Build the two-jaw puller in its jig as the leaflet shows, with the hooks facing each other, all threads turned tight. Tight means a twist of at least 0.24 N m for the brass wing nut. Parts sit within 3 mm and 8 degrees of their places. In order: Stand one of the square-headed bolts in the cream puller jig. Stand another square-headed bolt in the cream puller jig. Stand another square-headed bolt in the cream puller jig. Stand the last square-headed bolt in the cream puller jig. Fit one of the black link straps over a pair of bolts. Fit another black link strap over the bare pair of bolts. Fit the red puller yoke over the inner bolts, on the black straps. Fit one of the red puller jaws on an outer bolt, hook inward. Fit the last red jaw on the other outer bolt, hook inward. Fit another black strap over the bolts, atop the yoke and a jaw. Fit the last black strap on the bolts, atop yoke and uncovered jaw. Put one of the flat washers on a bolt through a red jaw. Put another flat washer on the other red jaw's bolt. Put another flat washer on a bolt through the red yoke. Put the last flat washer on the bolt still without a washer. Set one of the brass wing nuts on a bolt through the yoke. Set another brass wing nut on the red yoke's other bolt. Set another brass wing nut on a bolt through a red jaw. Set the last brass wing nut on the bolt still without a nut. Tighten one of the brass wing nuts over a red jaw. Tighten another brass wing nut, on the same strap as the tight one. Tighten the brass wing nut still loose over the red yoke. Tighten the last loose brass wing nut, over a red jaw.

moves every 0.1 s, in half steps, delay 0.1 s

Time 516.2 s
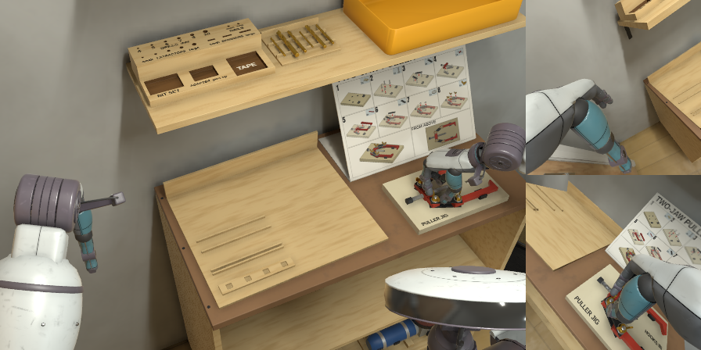C546 R608776504500600499444500583009t519537653i524578655m509554593e729730436 L414714426500600500539500408119t522514652i530370654m506370654e414723308

R500498500501584499500
R500498500500590497500t505504499e450472563
R499498501501592496500t506505499i499498499
R500498503503564497500t507505499i499497499
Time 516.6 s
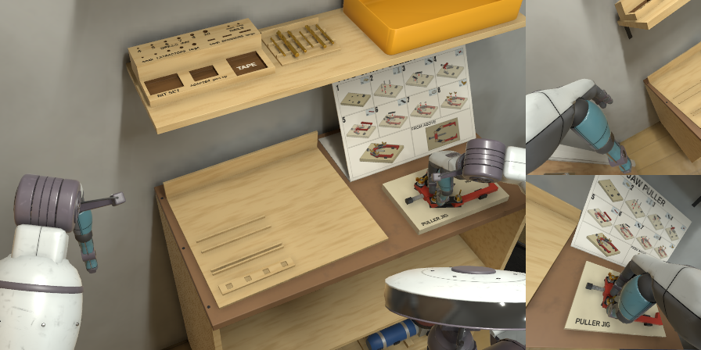C546 R608776504499600499505501600009t517536653i524578655m509554593e720725447 L414714426500600500539500408119t522514652i530370654m506370654e414724308

R501498501503528497500t509506500
Rt512508500i499498500
Rt513508499
Rt513509499
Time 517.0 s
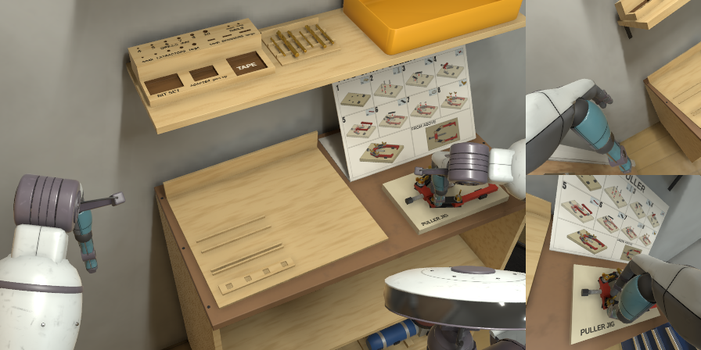C546 R608776504500600501517499599009t517536654i524577655m509554593e717724450 L414714426500600500539500408119t522514652i530370654m506370654e414724308

R503496500499496499500t513509498
R503492500499482499500t514510498e513498485
R501482501500470500500e523502475
R501470501500464503500t513511498e523502469
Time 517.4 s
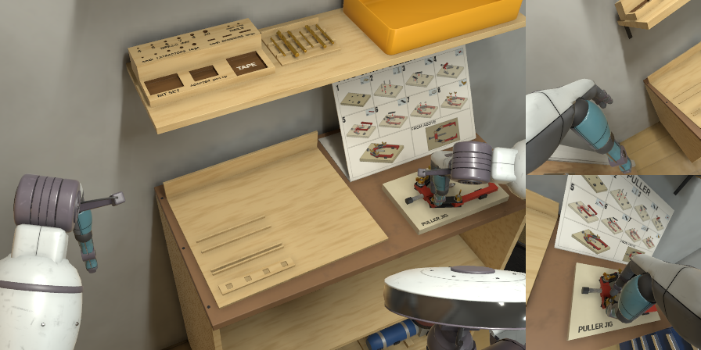C546 R609775504501600500504500600009t521536654i524577655m509554593e720725447 L414714426500600500539500408119t522514652i530370654m506370654e414724308

R497466508500462503500
R484482532499460501500t501503499i499500499
R474496559500460500500t493495501i500501500
R471502570500460500500t491493501i500502500
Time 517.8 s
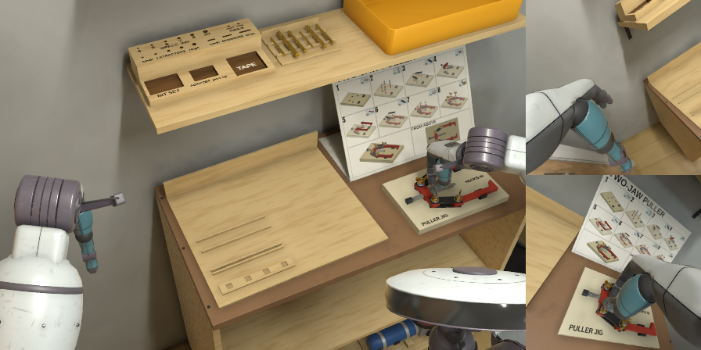C546 R605770512501600500472500596002t527543652i524576654m509554593e721725446 L414714426500600500539500408119t522514652i530370654m506370654e414724308

R475502560500456503500t493494501
R485500534500442503500
R496498510500430503500e513506485
R501498501500424503500e513502485
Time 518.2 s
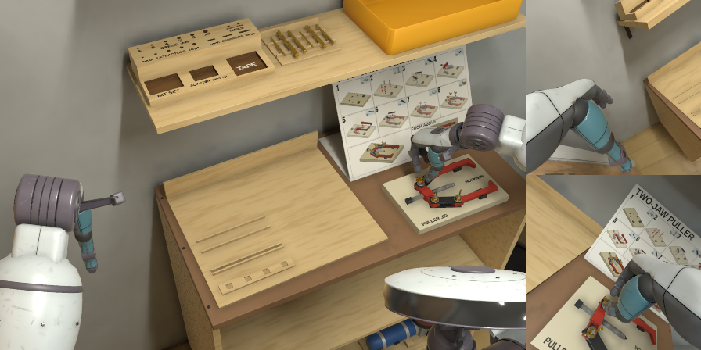C546 R602770519502600500438501579006t522539653i524577655m509554593e720725447 L414714426500600500539500408119t522514652i530370654m506370654e414724308

R501500501499424504500
R500502503499424504500
R499500501499422504500
R500500500499422504500
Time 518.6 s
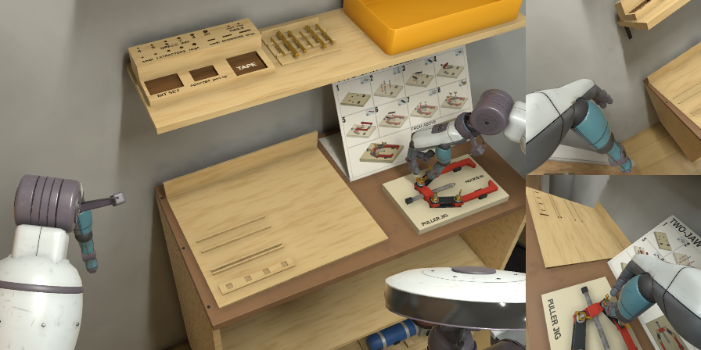C546 R602770519501600501403501526006t522539653i524577655m509554593e719727448 L414714426500600500539500408119t522514652i530370654m506370654e414724308

R499500501499420501500e465498536
R499500501499414501500
R497500500497408500500e441492560
R499500501497402500500
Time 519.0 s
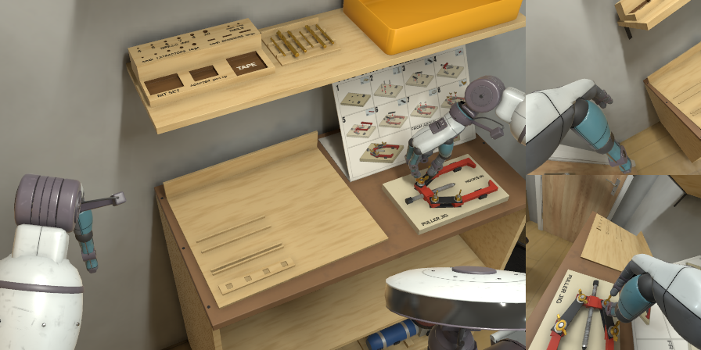C546 R603770519500600501407501462006t522539653i524577655m509554593e710726457 L414714426500600500539500408119t522514652i530370654m506370654e414724308

R497500503497396500500e414492569
R497500500497392500500
R497500500497394500500e406488564
R497510500497424497500
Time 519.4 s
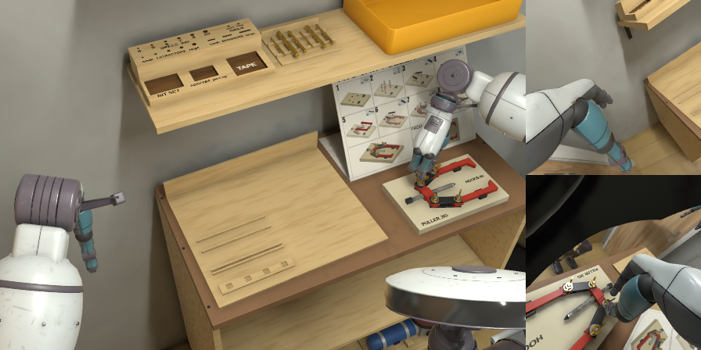C546 R603770519499600501452500412006t522539653i524577655m509554593e693725471 L414714426500600500539500408119t522514652i530370654m506370654e414723308

R497520500499466496500
R499522499
R501516499500502500500
R500508500500534500500
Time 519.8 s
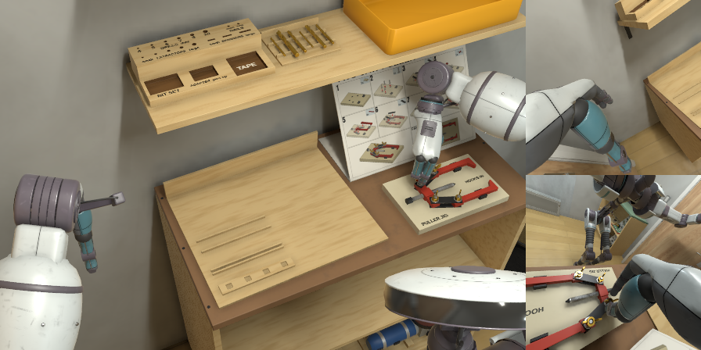C546 R602775519500600500462500407006t522539653i524577655m509554593e689726473 L414714426500600500539500408119t522514652i530370654m506370654e414724308

R499502501500576500500e563506461
R501498501500600500500
R504496499501608501500e594502431
R501496499503606503500
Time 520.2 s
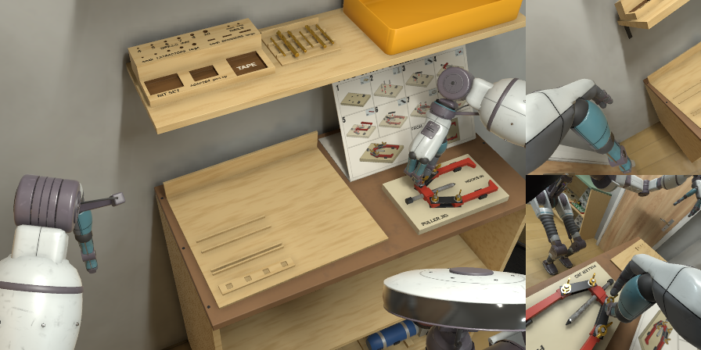C546 R602775519502600500410502456007t521538653i524578655m509554593e703727463 L414713426500600500539500408119t522514652i530370654m506370654e414724308

R501496499503600503500t500501500
R500498500501594504500e566504436
R500498500501586504500
R499498499503580503500
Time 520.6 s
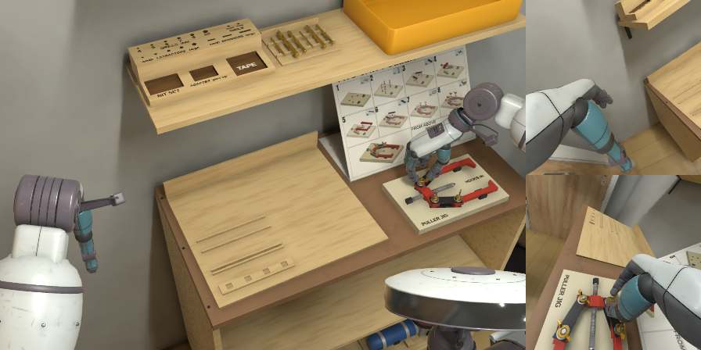C546 R602774519501600499401502514007t521538653i524578655m509554593e717727451 L414714426500600500539500408119t522514652i530370654m506370654e414724308

R500500497504578501500i499499500
R500500500504574501500t501501500e523498472
R500500500504572501500
R499500499503574500500t502502500
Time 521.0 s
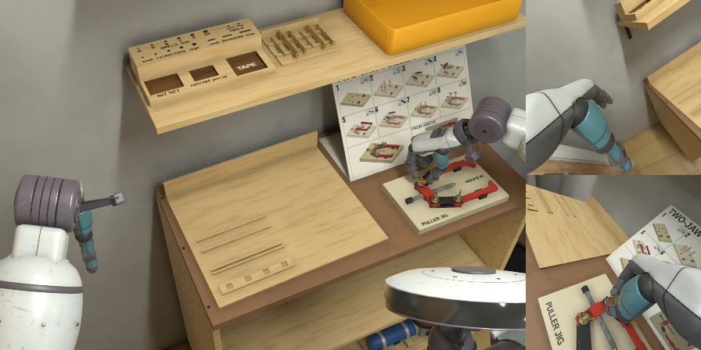C546 R602775519501600499424501565007t521539653i523577655m509554593e721727446 L414714426500600500539500408119t522514652i530370654m506370654e414724308

R499500499503576500500i500499500
R500498500503578500500
R500498500501584499500
R497500500501588499500e454478547
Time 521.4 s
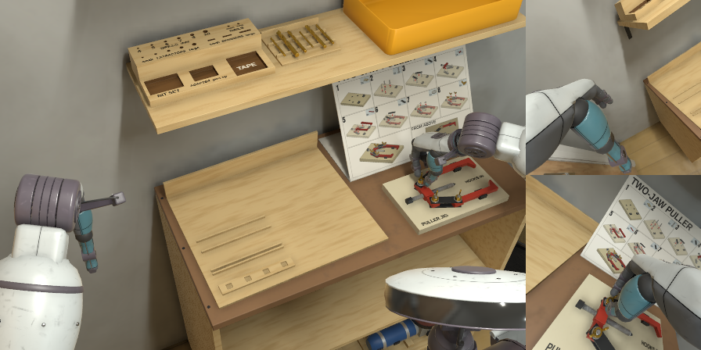C546 R603775519499600499472501596006t522539653i523577655m509554593e718726450 L414714426500600500539500408119t522514652i530370654m506370654e414724308

R497500500503594497500
R497500500501602496500e417468572
R497500500499608496500
R497498500500610494500e394468575
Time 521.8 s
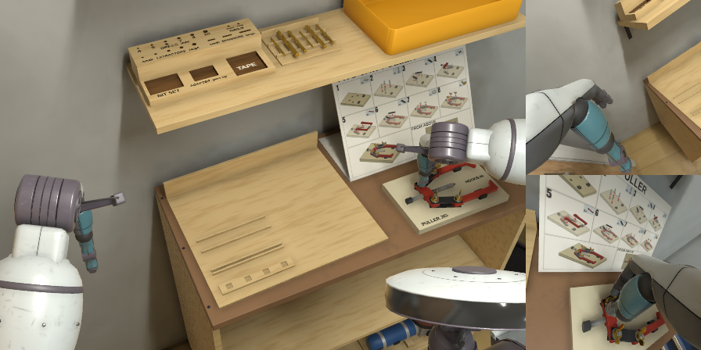C546 R602775519498600499554502584006t522539653i523577655m509554593e703720463 L414714426500600500539500408119t522514652i530370654m506370654e414724308

R497500500500588494500e411464555
R497498500500546494500
R500498500
hold
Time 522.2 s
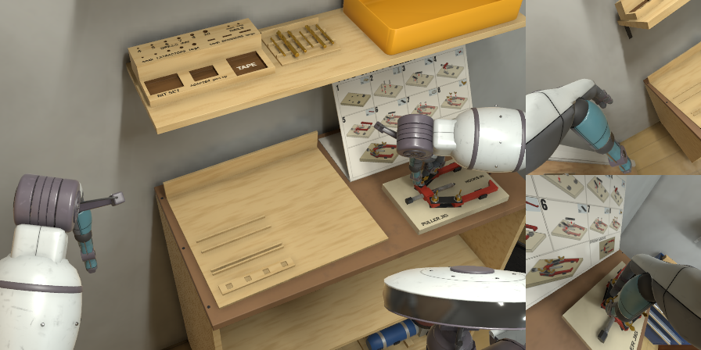C546 R602774519499600500576500564006t521539653i524577655m509554593e691716470 L414714426500600500539500408119t522514652i530370654m506370654e414724308

Rt501501499i500501500
hold
R499496501500490500500
R500492500500474500500
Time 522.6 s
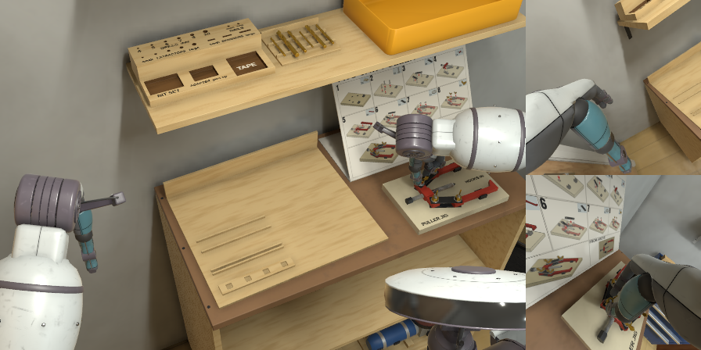C546 R602774519500600500573500569006t521539653i524577655m509554593e692716470 L414714426500600500539500408119t522514652i530370654m506370654e414724308

R501484499500464500500t501501500
R503478500500462500500
R500482500500444503500t500500501e554500461
R500492500500416503500e580516442
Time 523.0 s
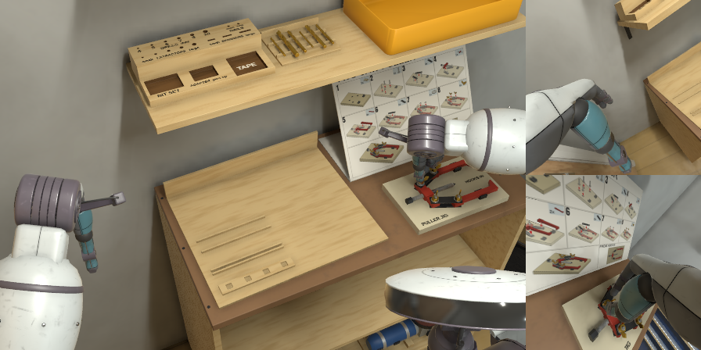C546 R602771519500600500549500587006t522540653i524577655m509554593e700716464 L414714426500600500539500408119t522514652i530370654m506370654e414724308

R503498500500400503500e587532432
R504500499500400503500t500499500
R503500500500406503500
R501500501500412506500e552526447
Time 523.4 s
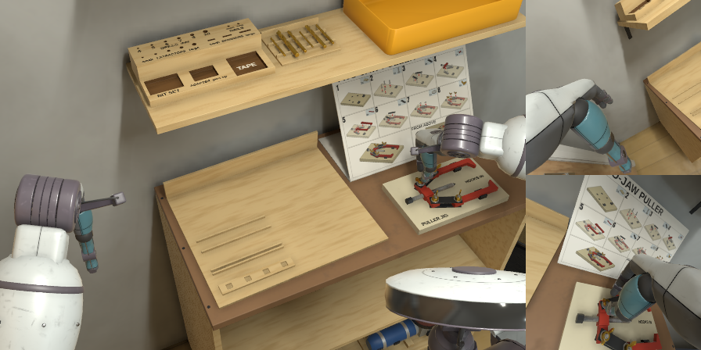C546 R602770519502600500471501596007t522539653i524578655m509554593e715723452 L414714426500600500539500408119t522514652i530370654m506370654e414724308

R501500501500416506500
R501500501499420504500
R501502501499424504500
R501500501499426504500e506506494
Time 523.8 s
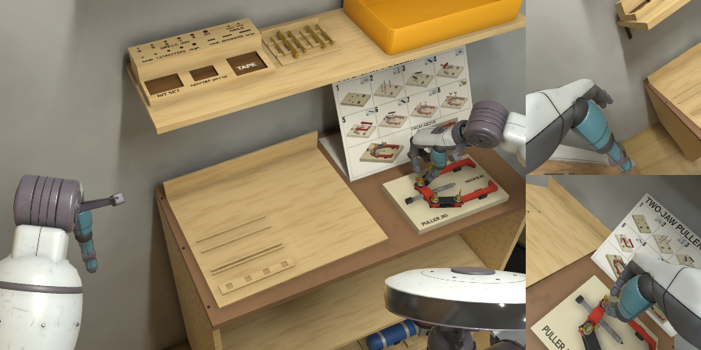C546 R602770519501600501427500568007t522539653i524578655m509554593e721726446 L414714426500600500539500408119t522514652i530370654m506370654e414724308

R501502501497426503500
R499500501497424503500
R500502500497424503500
R499502501496420501500e463494539 Le500502500
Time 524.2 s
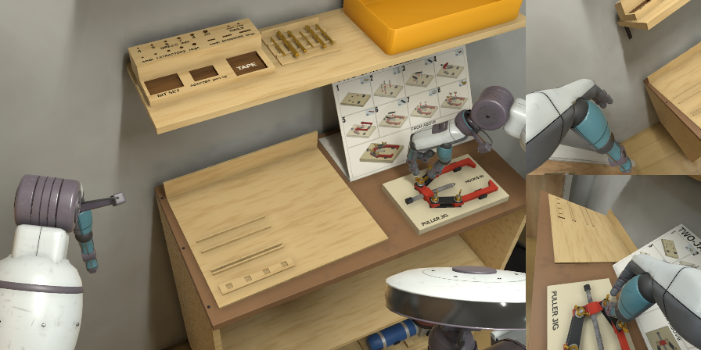C546 R602770519500600501401500512007t522539653i524578655m509554593e718727449 L414714426500600500539500408119t522514652i530370654m506370654e414723308

R499502501497414500500
R497500500497406500500
R499502499496398499500e423492569
R497502500496392499500
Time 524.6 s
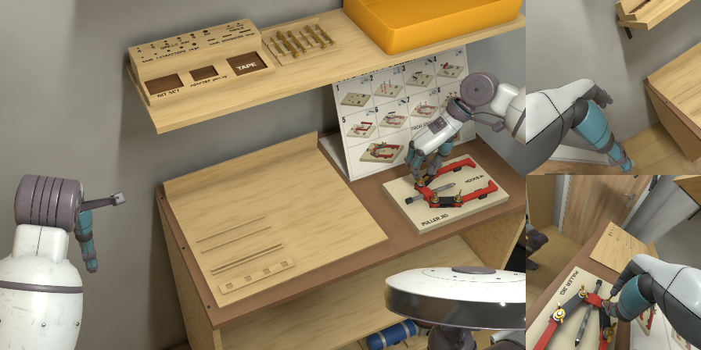C546 R603771519499600501418500443007t522539653i524578655m509554593e706726461 L414714426500600500539500408119t522514652i530370654m506370654e414724308

R497500500497390497500e406494569
R497506500497410497500
R497518500497454497500
R500524500499486496500e484502510
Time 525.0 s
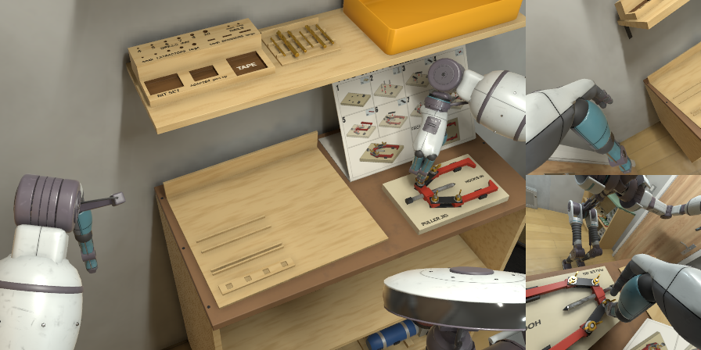C546 R602773519499600501456500410007t522539653i524578655m509554593e692726471 L413714426500600500539500408119t522514652i530370654m506370654e414724308

R503518497e494498503
R501506499499520499500e516500490
R499502499499562499500 Le500500497
R503504500499594499500
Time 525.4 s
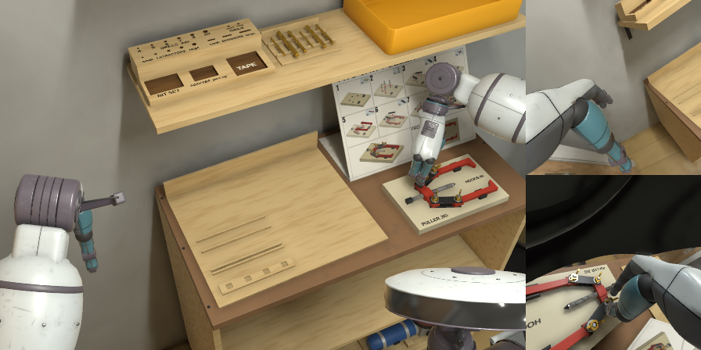C546 R602775519501600500439500421007t522539653i524578655m509554593e695726469 L413714426500600500539500408119t522514652i530370654m506370654e414725308

R503496500501606501500
R506502497501604501500
R501498499503598503500t500501500i500499500
R500500500503594503500e566502439
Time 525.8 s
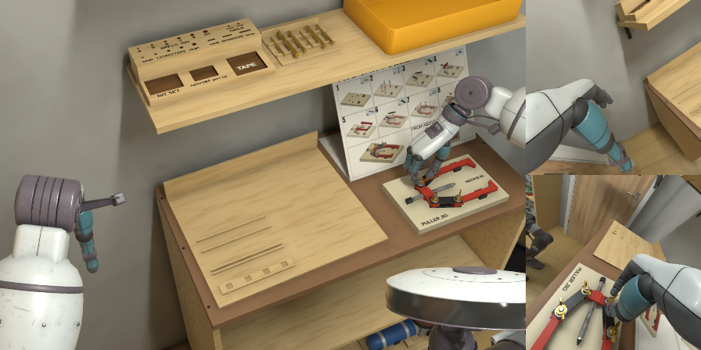C546 R602775519502600500400502492007t521538653i524578655m509554593e712727456 L414714426500600500539500408119t522514652i530370654m506370654e414724308

R500498500503586503500
R500498500503580503500
R500500500503576503500i500499500
R500498500503576503500t501501500e522496473 Le501500499
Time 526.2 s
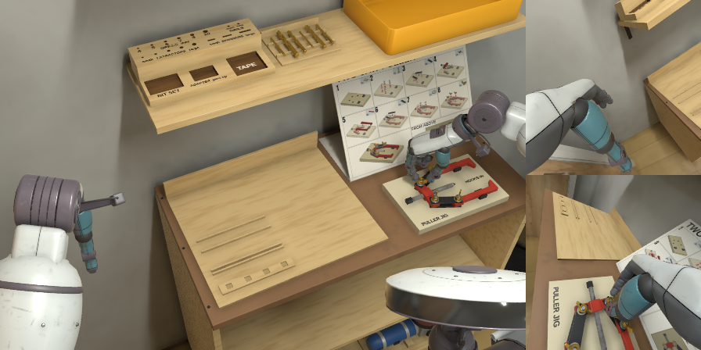C546 R602775519501600499413501549007t521538654i524577655m509554593e720727447 L414714426500600500539500408119t522514652i530370654m506370654e414723307

R499500499501574501500
R499498499503574500500t501501499
R500498500503576500500
R500500500503578500500t502502499i500499499
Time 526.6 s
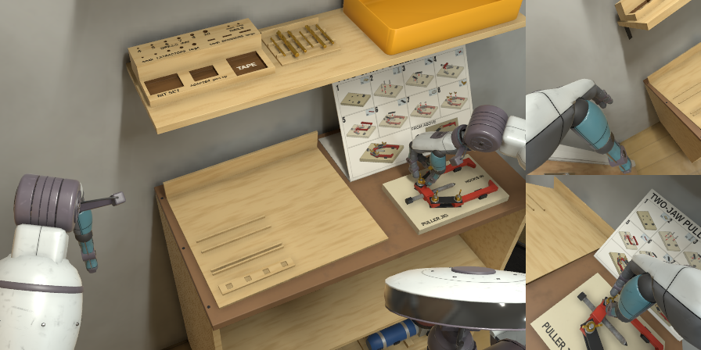C546 R602775519500600499446500584007t521538653i524577655m509554593e720726447 L414714426500600500539500408119t522514652i530370654m506370654e414723307

R500500500501584499500
R497500500500590497500
R497498500500594497500t501500500e433472563
R499498501501600496500t500503499i500497499m500500499 Le499504504
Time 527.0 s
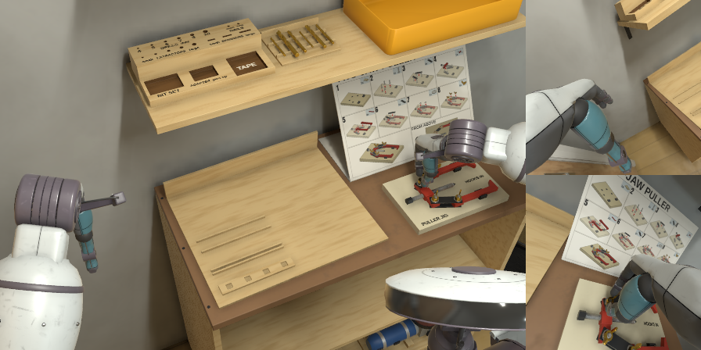C546 R602775519498600499517501598007t521539653i524577654m509554593e711723456 L414714426500600500539500408119t522514652i530370654m506370654e414723307

R499498501501606496500t501507499i501494499m500500496e407466573
R497500500500608494500t501509498i501492498
R497500500500588494500m500500496e414470555
R497500500500546494500i500497499m500500496
